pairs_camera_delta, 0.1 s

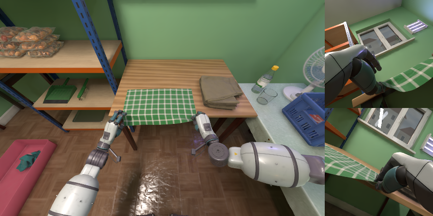R 194 67 708, -10 -10 99, -3 -99 -11, 0, tips 20 52 153, 30 63 155, 5 61 154. L -235 61 706, 29 -52 80, -11 82 57, 43, tips 21 -23 153, 29 -86 155, 6 -87 155. Base. Head 0 52. Camera 1386, 0 -62 -78

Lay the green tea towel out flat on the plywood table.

R: position x=+0 y=+0 z=+0 rotation rx=+0.0 ry=+0.1 rz=+0.0 thumb thumb_x=+6 thumb_y=+37 thumb_z=-18 index index_x=-3 index_y=-27 index_z=-12 middle middle_x=+2 middle_y=-10 middle_z=-6 | L: position x=-1 y=+2 z=+2 rotation rx=+0.2 ry=+0.0 rz=+0.0 grip=-9 thumb thumb_x=+0 thumb_y=-5 thumb_z=+0 index index_x=+0 index_y=+5 index_z=+0 middle middle_x=+0 middle_y=+5 middle_z=+0
